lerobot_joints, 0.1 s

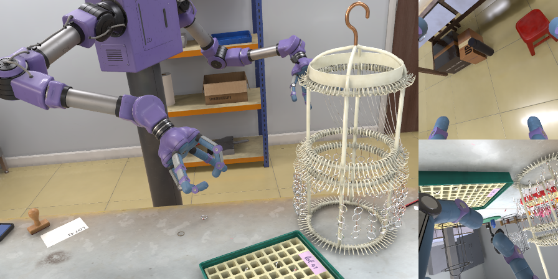R joints -22 77 113 38 -43 41, 600 -526 935, 76 -11 -64, 63 37 68, 26, tips 0 -23 163, 146 0 157, 0 23 163, -146 0 157. L joints 10 33 92 91 -77 62, 668 327 898, 54 -55 -64, -72 -70 -1, 195, tips 0 110 179, 110 0 179, 0 -110 179, -110 0 179. Camera 1049 -1260 1458, -47 78 -42, 88 47 -11
{"right_j1.pos": -22.4, "right_j2.pos": 76.5, "right_j3.pos": 113.3, "right_j4.pos": 38.3, "right_j5.pos": -42.8, "right_j6.pos": 40.9, "right_grip.pos": 13, "right_thumb_x.pos": 0.0, "right_thumb_y.pos": -22.9, "right_thumb_z.pos": 162.7, "right_index_x.pos": 146.4, "right_index_y.pos": 0.0, "right_index_z.pos": 157.0, "right_middle_x.pos": 0.0, "right_middle_y.pos": 22.6, "right_middle_z.pos": 162.8, "right_ring_x.pos": -146.5, "right_ring_y.pos": 0.0, "right_ring_z.pos": 157.0, "left_j1.pos": 10.2, "left_j2.pos": 33.0, "left_j3.pos": 91.6, "left_j4.pos": 91.3, "left_j5.pos": -77.4, "left_j6.pos": 62.1, "left_grip.pos": 100, "left_thumb_x.pos": 0.0, "left_thumb_y.pos": 109.8, "left_thumb_z.pos": 178.8, "left_index_x.pos": 109.9, "left_index_y.pos": 0.0, "left_index_z.pos": 178.8, "left_middle_x.pos": 0.1, "left_middle_y.pos": -109.9, "left_middle_z.pos": 178.8, "left_ring_x.pos": -109.9, "left_ring_y.pos": 0.0, "left_ring_z.pos": 178.8}

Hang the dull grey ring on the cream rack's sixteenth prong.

{"right_j1.pos": -18.1, "right_j2.pos": 75.0, "right_j3.pos": 113.4, "right_j4.pos": 52.4, "right_j5.pos": -54.3, "right_j6.pos": 34.5, "right_grip.pos": 13, "right_thumb_x.pos": 0.0, "right_thumb_y.pos": -22.9, "right_thumb_z.pos": 162.8, "right_index_x.pos": 146.0, "right_index_y.pos": 0.0, "right_index_z.pos": 156.6, "right_middle_x.pos": 0.0, "right_middle_y.pos": 22.0, "right_middle_z.pos": 163.0, "right_ring_x.pos": -146.0, "right_ring_y.pos": 0.0, "right_ring_z.pos": 156.6, "left_j1.pos": 10.2, "left_j2.pos": 33.0, "left_j3.pos": 91.6, "left_j4.pos": 91.4, "left_j5.pos": -77.4, "left_j6.pos": 62.1, "left_grip.pos": 100, "left_thumb_x.pos": 0.0, "left_thumb_y.pos": 109.8, "left_thumb_z.pos": 178.8, "left_index_x.pos": 109.9, "left_index_y.pos": 0.0, "left_index_z.pos": 178.8, "left_middle_x.pos": 0.1, "left_middle_y.pos": -109.9, "left_middle_z.pos": 178.8, "left_ring_x.pos": -109.9, "left_ring_y.pos": 0.0, "left_ring_z.pos": 178.8}
